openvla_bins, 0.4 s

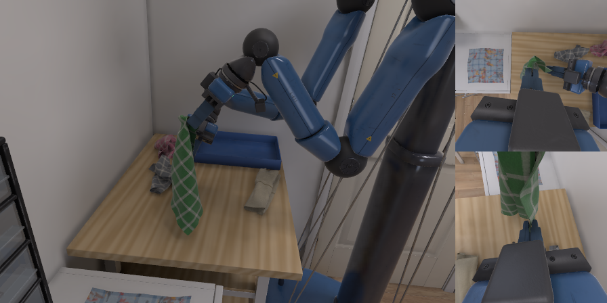R -116 23 848, -37 89 -25, -92 -39 -2, 5. L -77 -72 711, -65 65 39, 21 -34 92, 2. Base. Camera 583, 6 -90 -44

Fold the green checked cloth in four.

135 118 131 147 130 143 0 132 136 121 95 156 148 0 128 128 128
